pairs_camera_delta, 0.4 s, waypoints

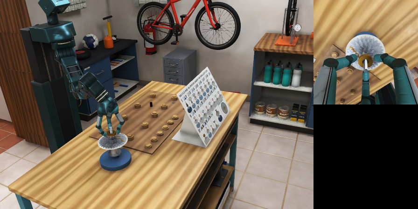R -207 115 1315, 6 89 44, -96 -7 27, 48, tips 0 -33 153, 28 16 152, -28 16 153. Base. Camera 849, -7 -89 -45

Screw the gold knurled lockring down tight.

position x=+0 y=+4 z=+2 rotation rx=-1.7 ry=-25.1 rz=-12.9 grip=-1 thumb thumb_x=+0 thumb_y=-1 thumb_z=+0 index index_x=+0 index_y=+0 index_z=+0 middle middle_x=+0 middle_y=+0 middle_z=+0
